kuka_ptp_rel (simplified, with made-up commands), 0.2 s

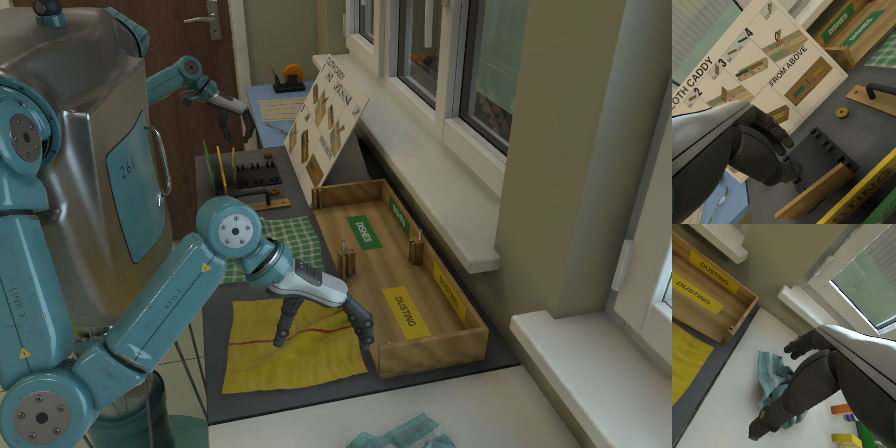R joints 15 30 -14 133 18 -96 30, 425 -239 189, 0 0 -100, 100 0 0, 96, tips 15 -12 123, 21 106 124, 4 106 125. L joints -31 31 68 91 77 -72 -49, 193 649 128, 7 0 -100, -99 -10 -7, 21, tips 15 -28 125, 21 -65 126, 4 -63 126. Torso joints 331. Base. Camera 445 -845 735, 1 86 -51, 100 -2 -2

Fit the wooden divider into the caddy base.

L: PTP_REL {A1 1.03, A2 0.51, A3 -0.01, A4 -6.89, A5 1.18, A6 1.33, A7 -6.00}
L: GRIP(16.2)
L: SET_thumb({thumb_x 0.0, thumb_y -0.4, thumb_z 0.1})
L: SET_middle({middle_x 0.0, middle_y 1.6, middle_z 0.1})
